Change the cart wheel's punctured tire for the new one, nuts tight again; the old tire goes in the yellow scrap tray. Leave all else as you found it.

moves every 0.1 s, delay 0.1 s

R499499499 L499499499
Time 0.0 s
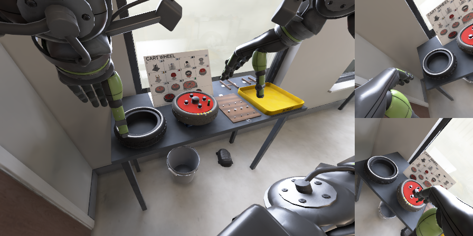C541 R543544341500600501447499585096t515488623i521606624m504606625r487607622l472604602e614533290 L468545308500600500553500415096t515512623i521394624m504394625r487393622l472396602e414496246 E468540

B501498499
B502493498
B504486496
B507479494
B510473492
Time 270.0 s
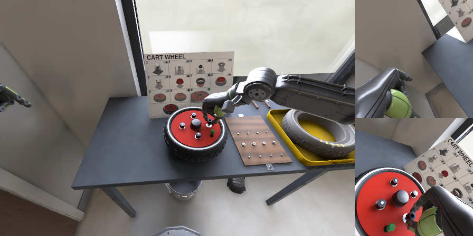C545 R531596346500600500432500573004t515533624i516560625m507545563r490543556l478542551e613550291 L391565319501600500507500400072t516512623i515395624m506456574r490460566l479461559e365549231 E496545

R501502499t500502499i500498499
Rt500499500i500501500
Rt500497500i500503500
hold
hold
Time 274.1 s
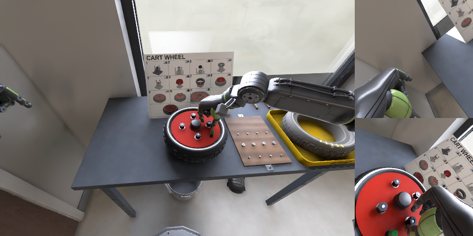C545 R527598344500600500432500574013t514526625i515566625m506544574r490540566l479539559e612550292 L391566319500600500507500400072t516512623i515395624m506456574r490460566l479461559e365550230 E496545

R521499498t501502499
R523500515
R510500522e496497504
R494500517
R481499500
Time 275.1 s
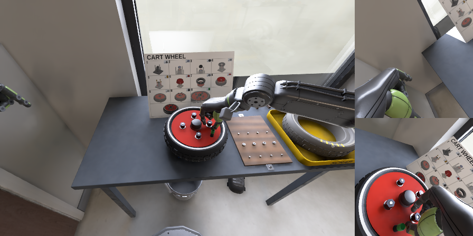C545 R530598342500600501432500574012t515528624i515566625m506544574r490540566l479539559e614549291 L391565319501600500507500400072t516512623i515395624m506456574r490460566l479461559e365549231 E496545

R510500522
R494501518
R481499501
R479499484e494495507
R491498476t503502500
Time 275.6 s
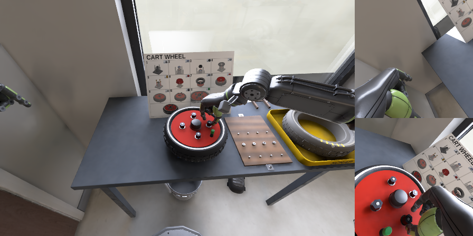C545 R528598346500600500432500574016t511523625i515566625m506544574r490540566l479539559e611549293 L391565319500600500507500400072t516512623i515395624m506456574r490460566l479461559e364549231 E496545

R508498480t505505500
R521499498t501502500
R522500515
R510500522
R494501518
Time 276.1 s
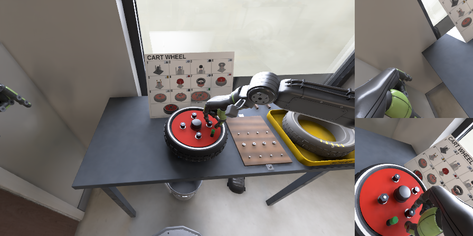C545 R534598347500600501432500574013t515528624i515568626m506544574r490540566l479539559e616550289 L391565319501600500507500400072t516512623i515395624m506456574r490460566l479461559e365550231 E496545

R481500501
R479499484
R492498476t503502500
R508498480t505505500
R520499498
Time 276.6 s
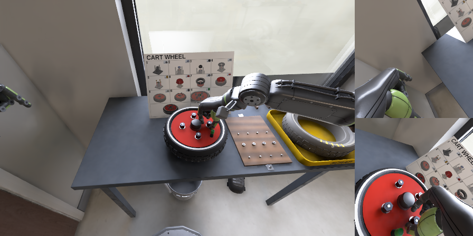C545 R528598343500600501432500574012t515527625i515566625m506544574r490540566l479539559e612550292 L391566319501600500507500400072t516512623i515395624m506456574r490460566l479461559e365549231 E496545

R522500515t500501500
R510500522t499500500e496496504
R494500518
R481499501
R478499485
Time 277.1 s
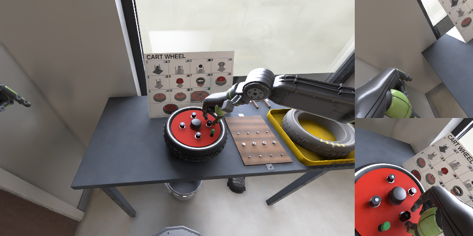C545 R530598349500600500432500574013t511526625i515566625m506544574r490540566l479539559e612548292 L391565319500600500507500400072t516512623i515395624m506456574r490460566l479461559e364549231 E496545

R485499485t504502500
R493498493t507506499
Rt503504499
Rt500501500
R501499497
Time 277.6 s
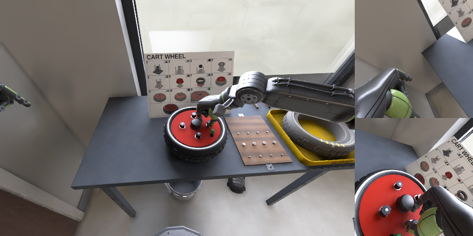C545 R526598346500600500433500574011t516529624i515565625m506544574r490540566l479539559e611548294 L391565319501600500507500400072t516512623i515395624m506456574r490460566l479461559e365549231 E496545

R507499490t499499500i500501500
R515499486
R522499497
R522499514
R509500522
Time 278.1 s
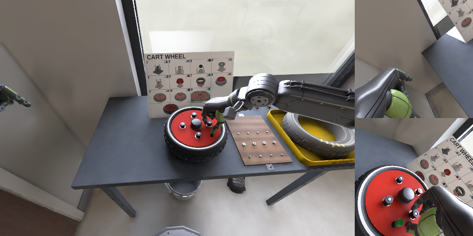C545 R533597345500600501432499573014t515528624i515570626m506544574r490540566l479539559e615549289 L391565319501600500507500400072t516512623i515395624m506456574r490460566l479461559e365549231 E496545

R494501518i500494499
R482500501i500498500
R480499484
R491498476
R508498480t505506500e510497488
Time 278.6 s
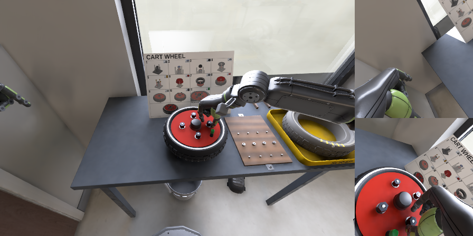C545 R527598344500600500432500574014t514526624i515566626m506544574r490540566l479539559e612549292 L391565319500600500507500400072t516512623i515395624m506456574r490460566l479461559e365549231 E496545

R521500498t501502500
R522500515
R510501522
R494500518i500495499
R481499501
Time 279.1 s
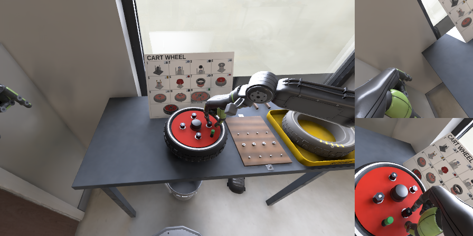C545 R532599349500600500432500574012t515528625i515566626m506544574r490540566l479539559e613550291 L391566319500600500507500400072t516512623i515395624m506456574r490460566l479461559e364550231 E496545

R479499484
R492499476
R508499480t506506499
R520499497t502502500
R522499515
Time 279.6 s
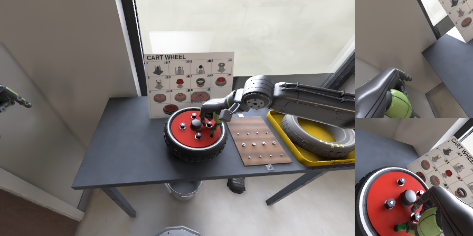C545 R530599342500600501432500574011t516528624i515566625m506544574r490540566l479539559e614550291 L391566319501600500507500400072t516512623i515395624m506456574r490460566l479461559e365550231 E496545

R510500522t499500500i499499500e496496504
R495501518
R481499501
R479498484
R492498477
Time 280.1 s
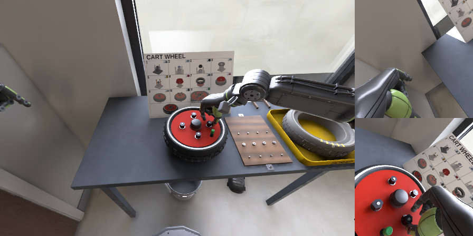C545 R529598348500600500432500574016t510524625i515566626m506544574r490540566l479539559e612548292 L391565319500600500507500400072t516512623i515395624m506456574r490460566l479461559e364549231 E496545

R508498481t505505500
R521500497t502502500
R522500514
R510500522i500498499
R494501518i500495499
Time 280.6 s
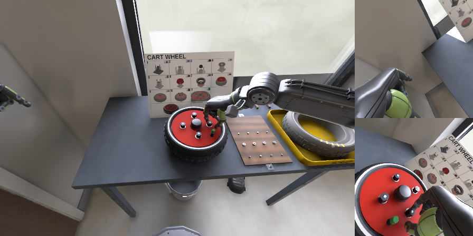C545 R534598347500600501432500574013t515528625i515569626m506544574r490540566l479539559e616549289 L391565319501600500507500400072t516512623i515395624m506456574r490460566l479461559e365549231 E496545

R481500501
R479499484
R491498476t503502500
R508498480
R521499498e513498485
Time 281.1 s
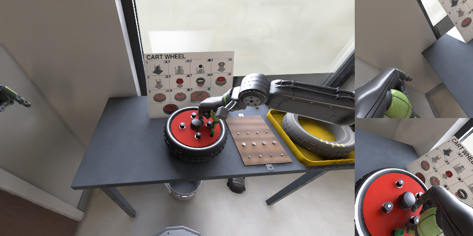C545 R529598342500600501432500574012t515528625i515566626m506544574r490540566l479539559e614549290 L391565319501600500507500400072t516512623i515395624m506456574r490460566l479461559e365549231 E496545

R522500515e508497491
R510500523
R494501518i500495499
R481500501
R479499484
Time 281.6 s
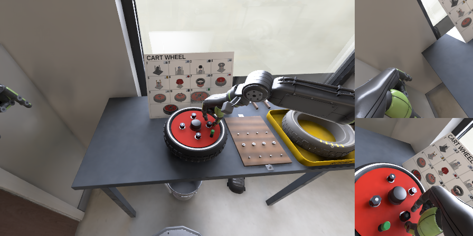C545 R531599350500600500432500574012t515528625i515566626m506544574r490540566l479539559e613549291 L391566319500600500507500400072t516512623i515395624m506456574r490460566l479461559e364550230 E496545

R492498476
R507498479t506506499
R520499497
R522500514t500500499
R509500514t499499500
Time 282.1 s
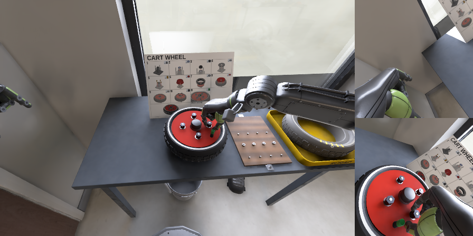C545 R532599344500600501432499573013t516529624i515570626m506544574r490540566l479539559e615550289 L391566319501600500507500400072t516512623i515395624m506456574r490460566l479461559e365550231 E496545

R494500504
R490499499i500497499
Ri500499500
hold
Ri500501500
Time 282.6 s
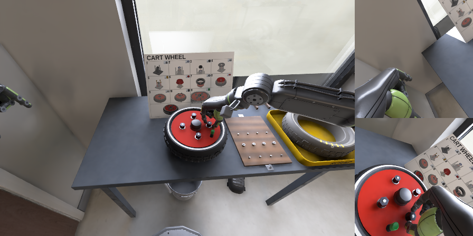C545 R531599346500600500432500574012t515527624i515565625m506544574r490540566l479539559e613550291 L391566319501600500507500400072t516512623i515395624m506456574r490460566l479461559e365550231 E496545

R501499499500498500500t500501500i500499500
R501499499500489500500
R501499499500479500500
R501499499500475501500t501506499i501494499m500500499r500500499e498500501
R501499499499476501500t500504500i500495500m499500500r500500501
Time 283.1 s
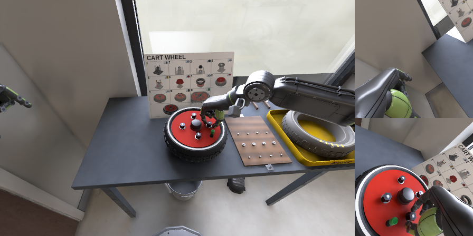C545 R531599346500600500418500558011t515528624i515565625m506544574r490540566l479539559e614550291 L391566319501600500507500400072t516512623i515395624m506456574r490460566l479461559e365550231 E496545

R501498500500485500500t500504500i500495500m499500500r500500501
R500498499500494500500t500503501i500501500
Rt501508498i502490497m500500499r500500499
R501500499t502519493i504480492m501500497r500500497l500500498
Rt503527487i505472487
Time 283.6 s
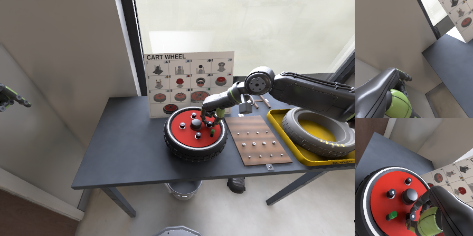C545 R530598346500600500409500541004t515533625i516561625m506544574r490540566l479539559e612550292 L391565319501600500507500400072t516512623i515395624m506456574r490460566l479461559e365549231 E496545

R501499499501502500500t503526488m500500497r500500497l501500497
R501499499501510500500t503527488i504472487m500500497r500500497
R501499499500519500500m500500497r500500497l501501498
R501499499500525500500m500500497r500500497l500500498
R502499500500530500500
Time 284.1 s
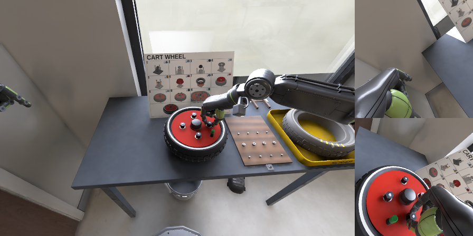C545 R530599346500600500419500558003t513534624i516559625m506544569r490540561l479540555e613550291 L391565319501600500507500400072t516512623i515395624m506456574r490460566l479461559e365549231 E496545

R502499500500532500500t507528488m500500497r500500497l500500498
R502499500500532499500
R502499500500530499500
R502499500500526500500t509528488m500500497r500501498l500501498e490494510
R503499499500521500500
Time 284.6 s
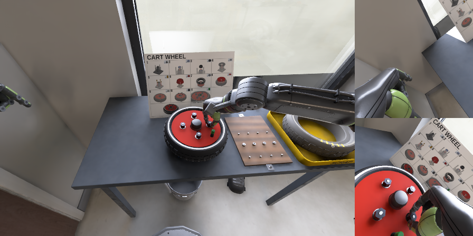C545 R530599346500600500462500593002t510534623i517558625m506544565r491540558l479540553e612548293 L391565319501600500507500400072t516512623i515395624m506456574r490460566l479461559e365549231 E496545

R503499499500517499500
R503499499500510499500t512528488i504474488m500501499r499501499l500501499
hold
hold
R501499499500500500500t514528488i504475488r500502499
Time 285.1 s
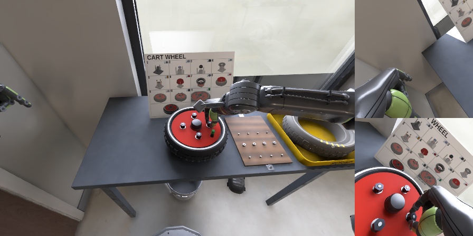C545 R530599346500600501481499598003t510534623i517559625m506545562r490541556l478542551e608547296 L391566319501600500507500400072t516512623i515395624m506456574r490460566l479461559e365549231 E496545

hold
R502499499
hold
R501499499500500500500t515528488i505476489
hold
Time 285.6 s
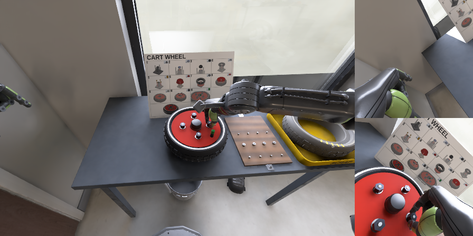C545 R530599346500600501481499598003t510533623i516558625m507545562r490543556l478542551e608547296 L391565319501600500507500400072t516512623i515395624m506456574r490460566l479461559e365549231 E496545

hold
hold
Ri504477490
Rt508514496i502489496
Rt500499500i499500500
Rt499497500i498502500
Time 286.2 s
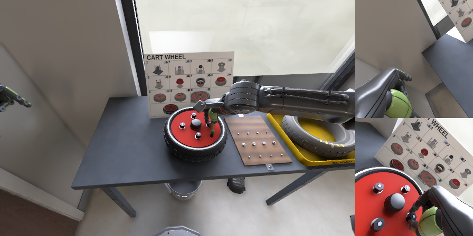C545 R530599346499600501481499598004t511533624i518559625m507545562r490543556l478542551e608547296 L391565319501600500507500400072t516512623i515395624m506456574r490460566l479461559e365550231 E496545

Rt500496500i499504500
Rt502494500i499507500m500499503r500498502l500499502
Rt504495501i499507500m500499504r500499504l500499503
Ri499504500m500497506r500497505l501498506
Rt503500500m500500507r500499506l500499504
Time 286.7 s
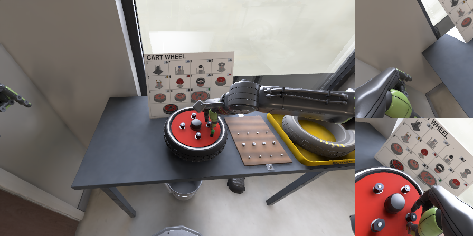C545 R530599346500600501481499598013t512526624i515566625m507544565r490542558l478541552e608547296 L391565319501600500507500400072t516512623i515395624m506456574r490460566l479461559e365550231 E496545

R500492500499500500500m500501505l500500502
R500482500499499500500t501501500m500500503r500500504l500500502
R496480504500494500500m500500502r500500502
R491487508500488500500m500500502r500500502
R488494510500484500500l500500502
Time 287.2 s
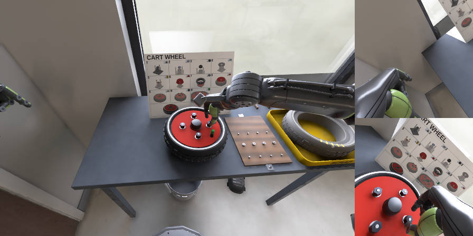C545 R529593347500600500477500597014t515526624i515568625m507543572r490540565l478540557e607545297 L391565319501600500507500400072t516512623i515395624m506456574r490460566l479461559e365549231 E496545

R488497512500483500500m499501502r500500501
R487499512500483500500l501500501
R487499512501482501500m500500501l501499501
R488499511501483501500
R488500511500484500500e490500508
